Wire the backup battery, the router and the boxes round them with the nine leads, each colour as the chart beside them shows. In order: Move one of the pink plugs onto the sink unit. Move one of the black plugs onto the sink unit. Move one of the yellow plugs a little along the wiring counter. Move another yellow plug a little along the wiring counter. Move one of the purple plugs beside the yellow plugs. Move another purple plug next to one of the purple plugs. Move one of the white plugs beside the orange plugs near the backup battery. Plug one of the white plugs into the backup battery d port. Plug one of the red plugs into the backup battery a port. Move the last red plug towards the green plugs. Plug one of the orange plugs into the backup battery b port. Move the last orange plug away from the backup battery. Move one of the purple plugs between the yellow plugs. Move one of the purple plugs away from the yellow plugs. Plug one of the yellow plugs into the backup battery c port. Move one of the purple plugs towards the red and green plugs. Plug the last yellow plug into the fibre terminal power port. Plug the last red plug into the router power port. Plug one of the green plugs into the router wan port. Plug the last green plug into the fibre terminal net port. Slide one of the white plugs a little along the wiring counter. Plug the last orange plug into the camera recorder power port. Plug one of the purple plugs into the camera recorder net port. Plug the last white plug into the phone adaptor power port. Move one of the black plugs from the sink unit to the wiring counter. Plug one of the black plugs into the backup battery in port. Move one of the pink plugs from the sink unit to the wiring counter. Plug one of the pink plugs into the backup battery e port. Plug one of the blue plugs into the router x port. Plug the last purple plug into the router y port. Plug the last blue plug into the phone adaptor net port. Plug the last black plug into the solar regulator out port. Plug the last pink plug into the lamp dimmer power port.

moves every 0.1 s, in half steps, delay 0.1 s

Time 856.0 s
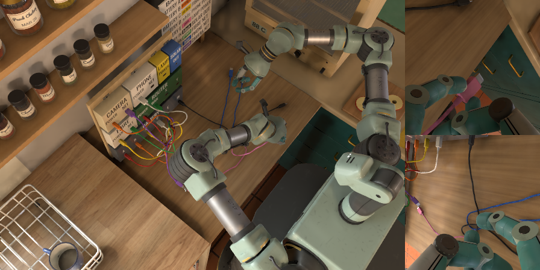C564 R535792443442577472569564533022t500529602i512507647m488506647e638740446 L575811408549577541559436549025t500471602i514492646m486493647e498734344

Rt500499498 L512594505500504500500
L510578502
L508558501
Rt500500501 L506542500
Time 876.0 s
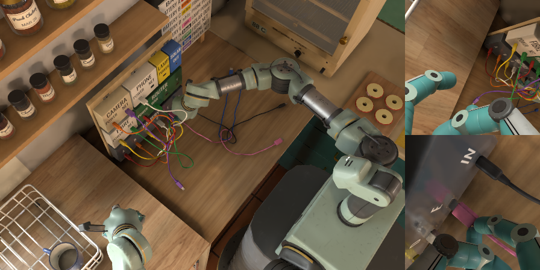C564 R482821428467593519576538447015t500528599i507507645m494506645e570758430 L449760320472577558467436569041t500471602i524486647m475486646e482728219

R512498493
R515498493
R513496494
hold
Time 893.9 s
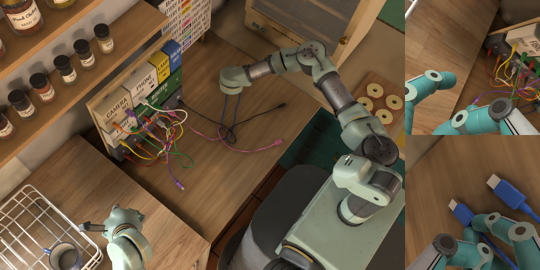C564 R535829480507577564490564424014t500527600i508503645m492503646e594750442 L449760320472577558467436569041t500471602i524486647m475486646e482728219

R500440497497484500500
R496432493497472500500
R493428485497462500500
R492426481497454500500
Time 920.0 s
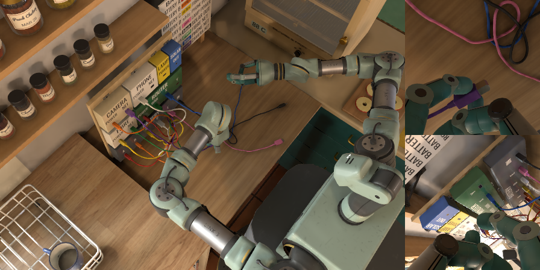C564 R530786451401512500504533406022t500529603i512507647m488507647e656761440 L516814398503599512576490564018t500472600i512498644m489498644e482758329

Rt500499498 L503480519505480493500e510508512
L503472529505470491500e514504517
L504464539507462489500
Rt500500501 L502460546507456486500
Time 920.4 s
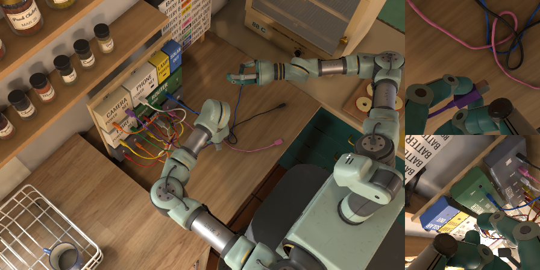C564 R530786451401512500504533406021t500528600i512507647m488507647e656761440 L517811402506599514568486572018t500473600i512498644m489498644e484759330

L500458547510454487500
Rt500501502 L499458548511452485500
L497458547511452488500
L495460546511452488500
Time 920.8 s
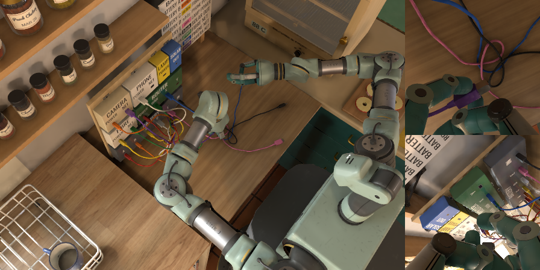C564 R530786451401512500504533406021t500528602i512507647m488507647e656761440 L517805410509597521547478586018t500472600i512498644m489498644e486759333

Rt500500498 L493460545511452491500
Rt500499498 L490460545512454493500
L488462542513454497500
L485462541513454500500
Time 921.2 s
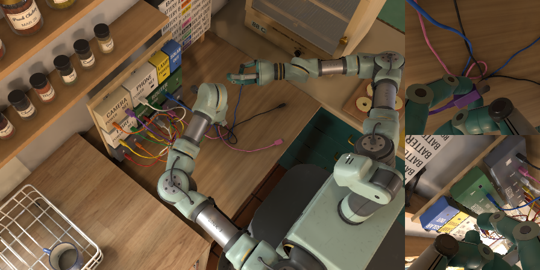C564 R530786451401512500504533406021t500528600i512507647m488507647e656761440 L515799418507596528521471593018t500472600i512498644m489498644e489757336

L484464540511454501500
Rt500500501 L482464538511454501500
L482466538511456501500e523476525
Rt500501502 L483468535511458501500e521470522
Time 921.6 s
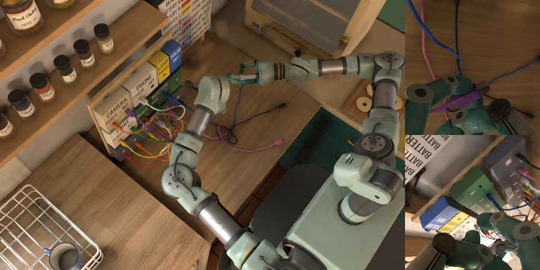C564 R530786451401512500504533406021t500528601i512507647m488507647e656761440 L512794425499594535497465594018t500472600i512498644m489498644e492755340

L483472530510464502500e517464517
L487476524508470501500e517470517
Rt500500498 L490484516507478502500e513478512
L492486509504486502500e511482509
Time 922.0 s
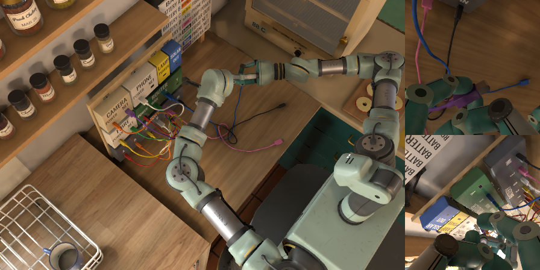C564 R530786451401512500504533406022t500529603i512507647m488507647e656761440 L509790431491592539479460589018t500472600i512498644m489498644e494749342

Rt500499498
hold
hold
Rt500500501
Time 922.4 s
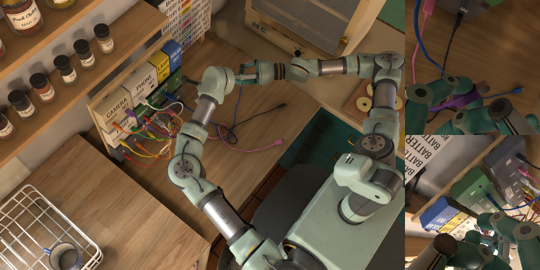C564 R530786451401512500504533406021t500528600i512507647m488507647e656761440 L509789432489591539476459588018t500472600i512498644m489498644e494748342

hold
Rt500501502
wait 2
Rt500499499
Rt500499498
hold
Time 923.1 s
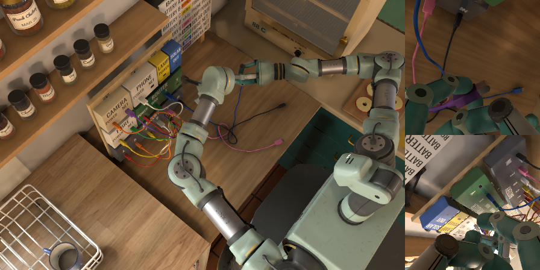C564 R530786451401512500504533406021t500528601i512507647m488507647e656761440 L509789432489591539476459588018t500472600i512498644m489498644e494748342

hold
hold
Rt500500501e491488505
hold
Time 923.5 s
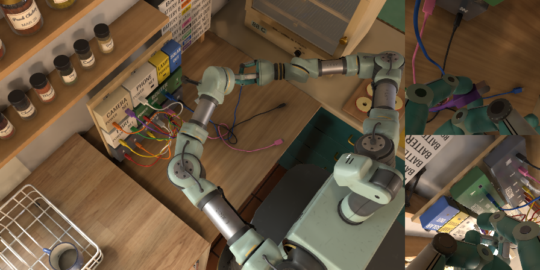C564 R530786451401512500504533406021t500528600i512507647m488507647e656761440 L509789432489591539476459588018t500472600i512498644m489498644e494748342

Rt500501502e486474509
R499496493
R500498484500504503500e497496503
R501500473498508504500t500500498
